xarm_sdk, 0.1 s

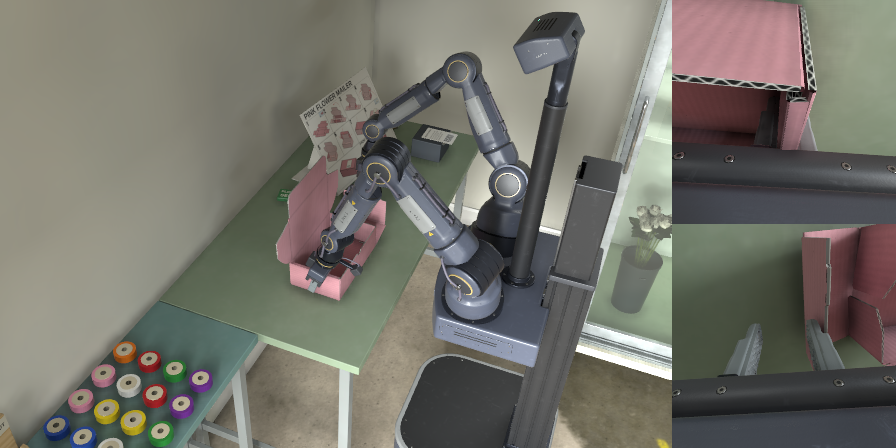R 487 -201 103, 1 17 -98, 5 98 17, 43. L 503 172 22, 34 -5 -94, 3 100 -4, 9. Base. Camera -135 1530 1408, 31 -73 -61, -92 -39 1
right.set_servo_cartesian([486.8, -200.7, 103.4, 170.0, 0.0, 177.1])
right.set_gripper_position(336)
left.set_servo_cartesian([502.6, 171.9, 22.3, -177.3, 19.7, 179.1])
left.set_gripper_position(68)
base.move(0.0, 0.0, 0.0)

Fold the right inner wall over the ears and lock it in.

right.set_servo_cartesian([488.8, -171.6, 112.8, 161.3, 0.2, 177.1])
right.set_gripper_position(543)
left.set_servo_cartesian([502.5, 169.8, 23.3, -179.2, 20.0, 177.9])
left.set_gripper_position(9)
